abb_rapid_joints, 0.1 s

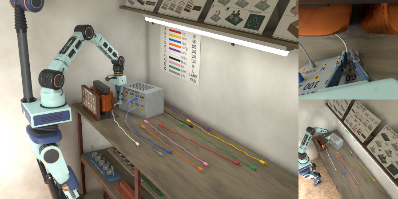R joints -31 47 -7 87 7 45 6, 536 246 69, 1 0 -100, -26 97 -1, 12. Torso joints 423. Base. Camera -508 -2234 966, 43 85 -31, 89 -46 -1
MoveAbsJ [-31.0,47.4,-7.1,87.2,6.6,45.4,6.4], vmax, fine, tool0;
g_MoveTo 12.1;
Set_torso [423.4];
Set_base [0.0,0.0,0.0];

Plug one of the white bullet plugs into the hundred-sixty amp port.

MoveAbsJ [-30.6,48.9,-7.1,84.3,6.6,45.7,6.4], vmax, fine, tool0;
g_MoveTo 0.0;
Set_base [0.1,0.0,0.0];
